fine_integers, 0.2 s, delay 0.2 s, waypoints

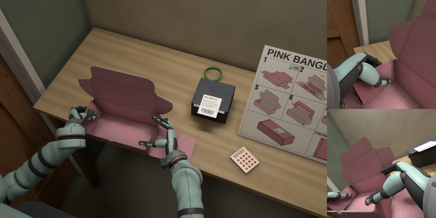R 511 -95 848, 9 98 -19, 99 -7 13, 80, tips 14 -7 104, 17 83 106, 4 87 105. L 516 124 813, 69 -22 -69, -22 -97 9, 23, tips 13 -20 105, 18 -57 106, 4 -54 106. Base. Camera 70 -379 1743, 49 26 -83, 40 -92 -5
51060,-9453,84795,-13566,-14073,-12562,7968,1432,-718,10406,1723,8322,10604,359,8698,10530,51597,12431,81259,27278,-2510,11528,2311,1345,-1992,10489,1788,-5726,10574,367,-5401,10567,0,0,0

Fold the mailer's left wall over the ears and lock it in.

51075,-9368,84104,-13689,-14001,-12626,7929,992,-720,10357,1739,8676,10470,210,8660,10540,51628,12362,81227,27282,-2509,11518,1996,1317,-2201,10460,1791,-5708,10571,376,-5218,10496,4,52,-2
